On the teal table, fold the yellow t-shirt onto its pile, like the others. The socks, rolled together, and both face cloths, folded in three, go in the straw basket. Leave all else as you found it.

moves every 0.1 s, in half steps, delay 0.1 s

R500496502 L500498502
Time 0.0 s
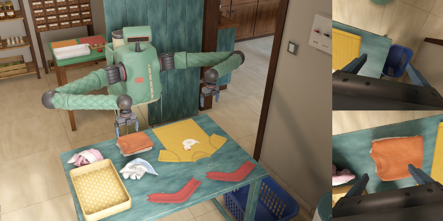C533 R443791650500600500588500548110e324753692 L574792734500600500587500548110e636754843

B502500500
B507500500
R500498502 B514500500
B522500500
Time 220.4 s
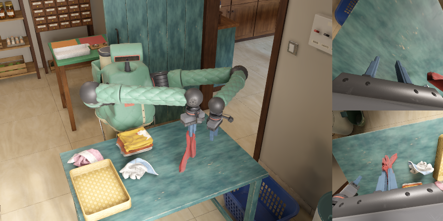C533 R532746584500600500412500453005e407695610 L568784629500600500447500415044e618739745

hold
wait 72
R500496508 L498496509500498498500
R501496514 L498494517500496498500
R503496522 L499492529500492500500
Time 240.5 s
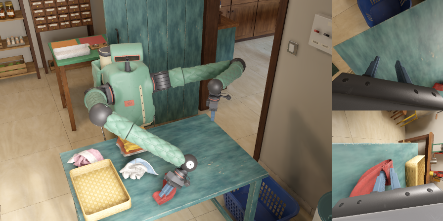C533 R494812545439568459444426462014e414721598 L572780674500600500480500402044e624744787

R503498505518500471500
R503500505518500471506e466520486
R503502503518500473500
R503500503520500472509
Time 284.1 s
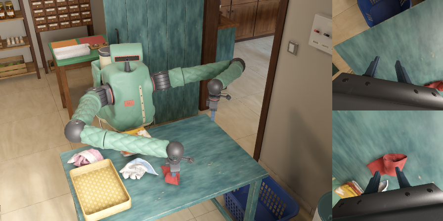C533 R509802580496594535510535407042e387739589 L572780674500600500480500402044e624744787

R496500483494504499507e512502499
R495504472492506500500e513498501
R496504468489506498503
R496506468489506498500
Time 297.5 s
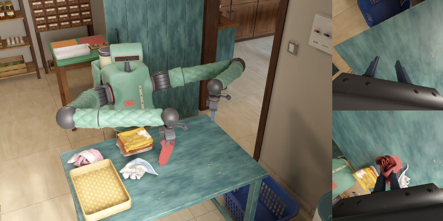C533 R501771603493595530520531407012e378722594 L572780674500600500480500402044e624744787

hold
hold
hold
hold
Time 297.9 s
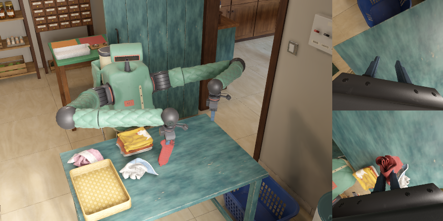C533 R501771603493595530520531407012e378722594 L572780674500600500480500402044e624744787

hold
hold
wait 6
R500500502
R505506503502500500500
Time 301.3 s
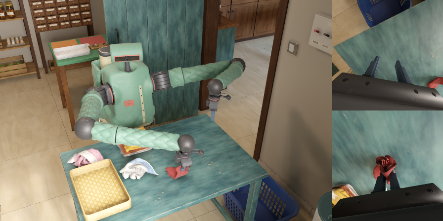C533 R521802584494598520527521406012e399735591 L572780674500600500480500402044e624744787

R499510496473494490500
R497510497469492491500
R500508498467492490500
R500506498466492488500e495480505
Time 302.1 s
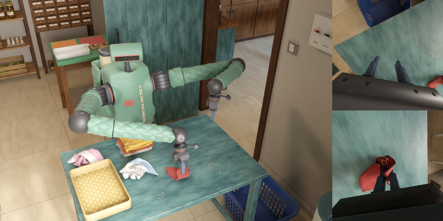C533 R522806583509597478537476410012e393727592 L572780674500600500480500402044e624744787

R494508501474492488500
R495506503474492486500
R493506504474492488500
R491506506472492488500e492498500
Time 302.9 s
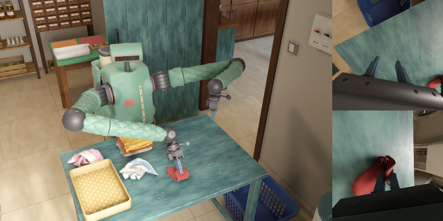C533 R519810585531578446538438432012e385725593 L572780674500600500480500402044e624744787

R490504511479492489500
R492500508483494490500
R493500506488496493500
R493500504493496496500
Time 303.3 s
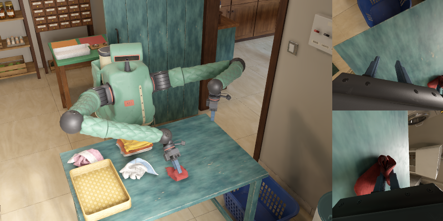C533 R518811586538569439536428441012e382727592 L572780674500600500480500402044e624744787

hold
R497498503
hold
hold
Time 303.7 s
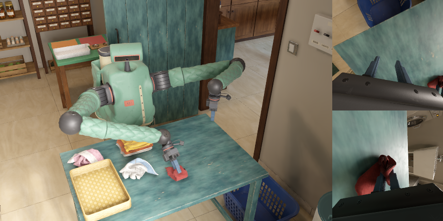C533 R517811587540567438536426443012e381728592 L572780674500600500480500402044e624744787

R496498501
R497500503502500501504
R495502505505500503500
R495500505509500504507e511496502
R495500505512500507500
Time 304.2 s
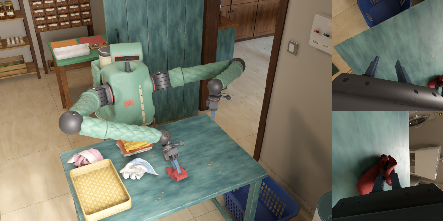C533 R517812587539569439537428442019e381728592 L572780674500600500480500402044e624744787

R495500505513500509503
R495502505517500510500
R495500505519500512504
R493500506522500513500
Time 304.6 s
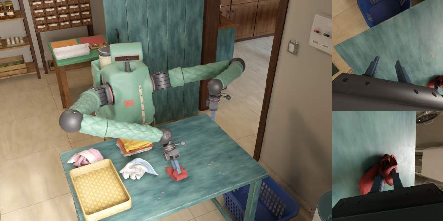C533 R517813588534578447542438434026e382726593 L572780674500600500480500402044e624744787

R493500506524500515505
R495498505524500515500
R496498507522500513507e516500500
R494500508519500512500
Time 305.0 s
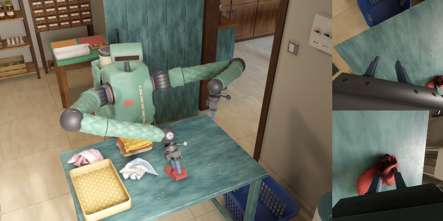C533 R516813589525589461548454425037e383725593 L572780674500600500480500402044e624744787

R492500508519500512508
R492500508517500512500
R494498508517500510508
R494498510515500509500
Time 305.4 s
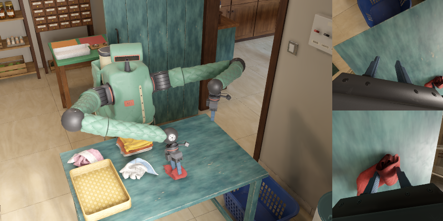C533 R515814591517595473551468420053e384725593 L572780674500600500480500402044e624744787

R492496510512500507508
R491496513512500505500
R490496511510500506505
R492498508507500504500
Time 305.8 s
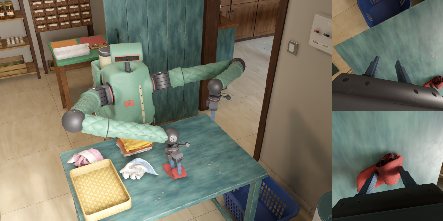C533 R514813593512598482552478418066e385726593 L572780674500600500480500402044e624744787

R495498505505500503500
R497498503
hold
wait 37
R497496503502500501500
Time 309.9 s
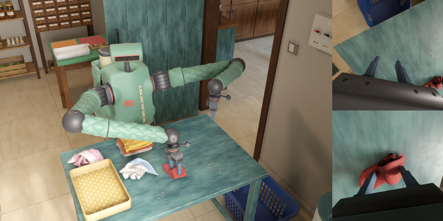C533 R513814593510598485553482417066e385726592 L572780674500600500480500402044e624744787

R497494503507500504500
R498492500512500507500
R498492500517500510500e526510498
R498492500519500512500
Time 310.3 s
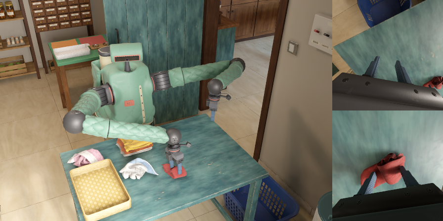C533 R513813594506599491554489416066e386727592 L572780674500600500480500402044e624744787

R499490502522500513500
R496490501522500515500
R496488501522500515500
R498488500527500516500
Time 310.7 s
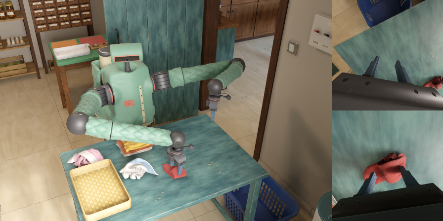C533 R513811593496600506554507416066e390729592 L572780674500600500480500402044e624744787

R500488500531500517497
R500490498531500519500
R499490496530500520491
R501492496520500514500
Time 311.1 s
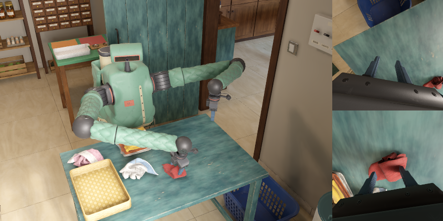C533 R513809593481594530550535421057e399735591 L572780674500600500480500402044e624744787

R502494493510500506487e533514500
R502500493
R502502491498500499500
R502506493490500494500
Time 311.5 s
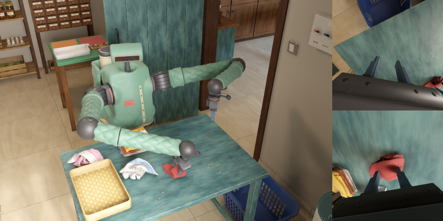C533 R514810591479592533549539423044e402736591 L572780674500600500480500402044e624744787

R501504496487500491495
R498502499483500490500
R498500500478500487500
R499500502475500483500
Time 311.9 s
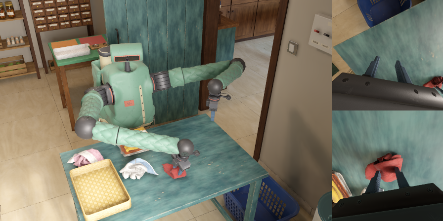C533 R515811591484596524551529419039e399734591 L572780674500600500480500402044e624744787

R498500500473500482500
R496502501473500482500e480484503
R498502500473500482500
R498498500473500484500
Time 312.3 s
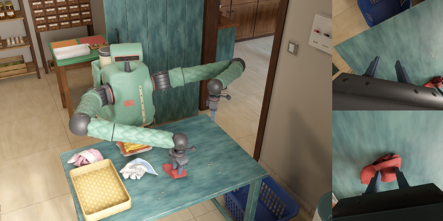C533 R515812591499600503554503416039e391729592 L572780674500600500480500402044e624744787

R498498499476500485511
R501496496478500487500
R504496493481500488521
R506496490488500493500
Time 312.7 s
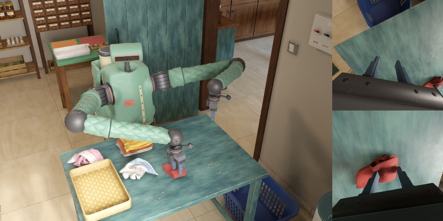C533 R515811590508599487553485417060e388726593 L572780674500600500480500402044e624744787

R504498491497500497507
R504502491507500502500
R502504493516500508500e530518495
R501504496522500513500
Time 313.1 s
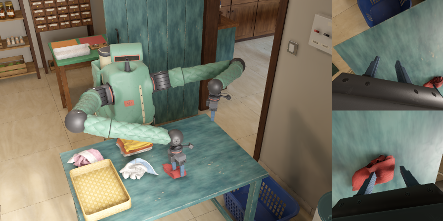C533 R517812588508599488553486417067e388726593 L572780674500600500480500402044e624744787

R500504498522500513500
R498506500520500514500
R496506499519500512503
R498504500519500512500
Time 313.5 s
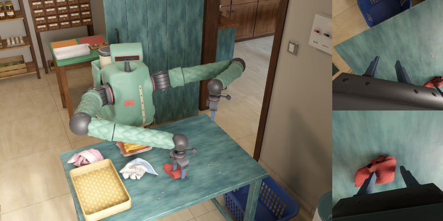C533 R517813587498600504554504416067e393729592 L572780674500600500480500402044e624744787

R498504500517500510500
R499504502513500509500
R496502501508500506500
R497498503505500503500
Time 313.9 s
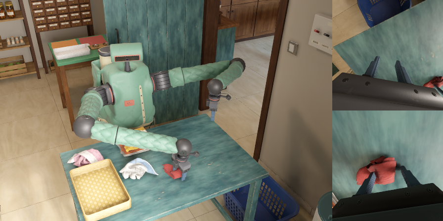C533 R517815587490598515553518417070e398733591 L572780674500600500480500402044e624744787

hold
R498498500
hold
R498498500500500500491
R495498505504500501500
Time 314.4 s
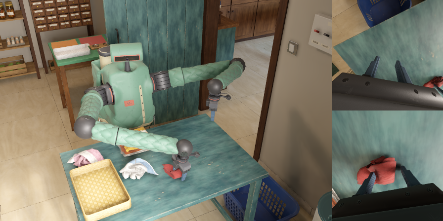C533 R517815587490598516553519417070e399734591 L572780674500600500480500402044e624744787

R494498508507500504487
R492500508510500506500
R494500508510500508490
R494498508510500506490
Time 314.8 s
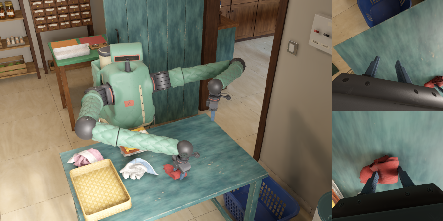C533 R516815589486597522552525418045e399735591 L572780674500600500480500402044e624744787

R492498510507500504490
R492498510507500504500
R492498510507500504495
R492498508510500506500
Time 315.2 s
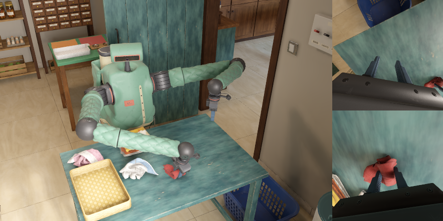C533 R515815590482595527551532420030e400737590 L572780674500600500480500402044e624744787

R492498508512500505494
R494498508512500507500e525516500
R494498508512500507494e529512501
R494498508512500507500e529520499
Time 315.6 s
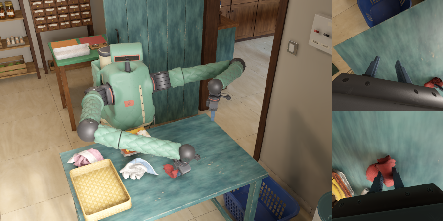C533 R514815592477591536549542424020e403738590 L572780674500600500480500402044e624744787

R493498506515500509493e527522500
R493500506515500511500e529528499
R495500505515500509500e531528499
R497500505510500506500
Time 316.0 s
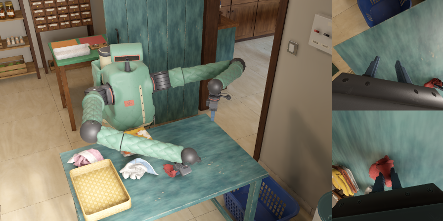C533 R513815593472585545546553429017e406741590 L572780674500600500480500402044e624744787

R497498503
R496498501500500500508
hold
hold
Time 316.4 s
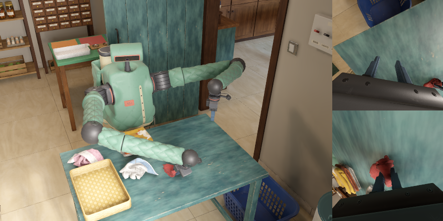C533 R513815593471584546545555429018e407742590 L572780674500600500480500402044e624744787

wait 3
R497490503
R495480503498500499500
R493468504495502497500
R491456504493502496500
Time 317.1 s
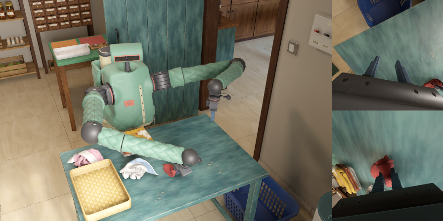C533 R513813593471584546545554429017e406741590 L572780674500600500480500402044e624744787

R488446503492502494500
R485440499492502494500
R480434493491502496500e481468507
R474432486491502496500e477466508
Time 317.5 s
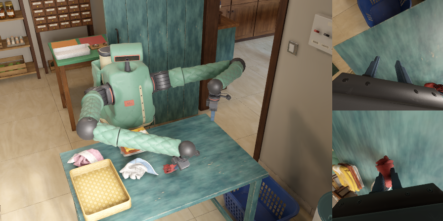C533 R511803594475588541546548426017e400735591 L572780674500600500480500402044e624744787

R466430479493502496500e471468507
R456432472493502496500e465472507
R451436467493504496500
R446442464493504496500
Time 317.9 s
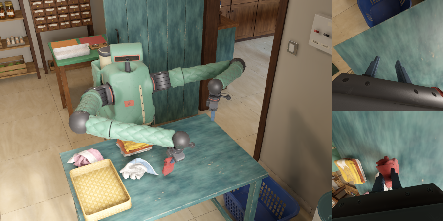C533 R505790589479591536547542422017e392726593 L572780674500600500480500402044e624744787

R444452464495502497500
R442460465496502499500
R440468467496502499500e462494503
R438472466498504499500e458494504
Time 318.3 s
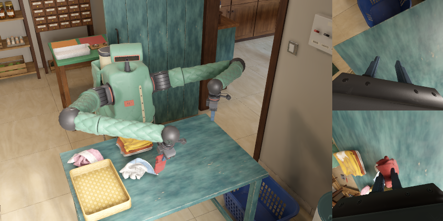C533 R494780582482593533546538419017e380723594 L572780674500600500480500402044e624744787

R434476465498504499500
R431480463
R429482462498502499500
R427482462498504499500e454506505
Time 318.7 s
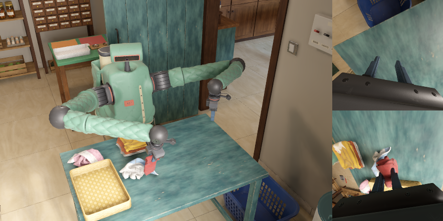C533 R480775574483593532544536418017e368722595 L572780674500600500480500402044e624744787

R425486463e456504507
R425488463498504500500
R427494462
R425496463500504500500
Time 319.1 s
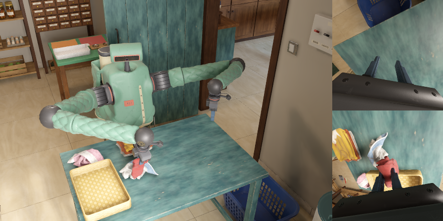C533 R466772566485594531542535416017e356722597 L572780674500600500480500402044e624744788

R423500463500504500500e460516506
R422504466e459514508
R423506470498502500500e461516508
R427508473500504500500e465518507
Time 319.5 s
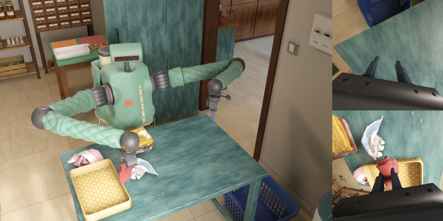C533 R450773558486594531540534415017e345725599 L572780674500600500480500402044e624744788

R439510480
R451516483
R465524490
R474530494
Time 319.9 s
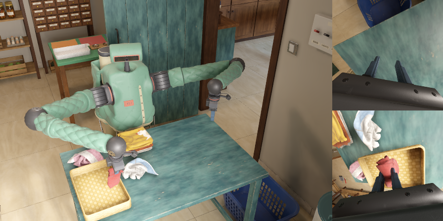C533 R437776552486594532539535415017e335729601 L571780674500600500480500402044e624744788

R483528498
R489522498
R494510499
L499498502
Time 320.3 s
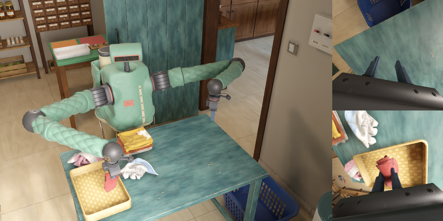C533 R433782551486594532539535415017e333732601 L572780674500600500480500402044e624744787

hold
hold
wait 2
R500496502
R501496504
